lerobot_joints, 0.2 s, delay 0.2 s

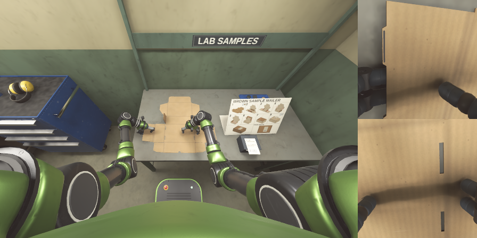R joints -8 9 82 39 -85 97, 518 -92 18, 1 0 -100, -1 -100 0, 99, tips 0 -58 146, 12 58 146, -12 58 146. L joints 18 13 72 48 -100 75, 520 251 6, 0 -18 -98, 0 -98 18, 43, tips 0 31 130, 12 -30 131, -12 -30 130. Torso joints 695. Base. Head 0 58. Camera 100 1 887, 53 0 -85, 0 -100 0
{"right_j1.pos": -7.7, "right_j2.pos": 9.1, "right_j3.pos": 81.9, "right_j4.pos": 39.4, "right_j5.pos": -85.5, "right_j6.pos": 96.6, "right_grip.pos": 78, "right_thumb_x.pos": 0.0, "right_thumb_y.pos": -58.1, "right_thumb_z.pos": 145.6, "right_index_x.pos": 11.5, "right_index_y.pos": 57.6, "right_index_z.pos": 146.3, "right_middle_x.pos": -11.5, "right_middle_y.pos": 58.1, "right_middle_z.pos": 146.1, "left_j1.pos": 17.5, "left_j2.pos": 13.4, "left_j3.pos": 71.5, "left_j4.pos": 48.2, "left_j5.pos": -100.0, "left_j6.pos": 74.5, "left_grip.pos": 34, "left_thumb_x.pos": 0.0, "left_thumb_y.pos": 30.7, "left_thumb_z.pos": 129.6, "left_index_x.pos": 11.5, "left_index_y.pos": -29.7, "left_index_z.pos": 130.6, "left_middle_x.pos": -11.5, "left_middle_y.pos": -29.9, "left_middle_z.pos": 130.3, "t1.pos": 695.4, "forward.pos": 0.0, "left.pos": 0.0, "turn_left.pos": 0.0, "pan.pos": -0.1, "tilt.pos": 58.0}

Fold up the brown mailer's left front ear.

{"right_j1.pos": -7.4, "right_j2.pos": 9.3, "right_j3.pos": 80.2, "right_j4.pos": 39.8, "right_j5.pos": -84.8, "right_j6.pos": 95.5, "right_grip.pos": 79, "right_thumb_x.pos": 0.0, "right_thumb_y.pos": -58.9, "right_thumb_z.pos": 145.8, "right_index_x.pos": 11.5, "right_index_y.pos": 57.5, "right_index_z.pos": 147.1, "right_middle_x.pos": -11.5, "right_middle_y.pos": 57.3, "right_middle_z.pos": 146.4, "left_j1.pos": 16.3, "left_j2.pos": 12.1, "left_j3.pos": 79.6, "left_j4.pos": 49.5, "left_j5.pos": -103.6, "left_j6.pos": 80.6, "left_grip.pos": 34, "left_thumb_x.pos": 0.0, "left_thumb_y.pos": 31.5, "left_thumb_z.pos": 129.4, "left_index_x.pos": 11.5, "left_index_y.pos": -29.3, "left_index_z.pos": 130.7, "left_middle_x.pos": -11.5, "left_middle_y.pos": -29.1, "left_middle_z.pos": 130.8, "t1.pos": 694.7, "forward.pos": 0.0, "left.pos": 0.0, "turn_left.pos": 0.0, "pan.pos": 0.0, "tilt.pos": 58.0}
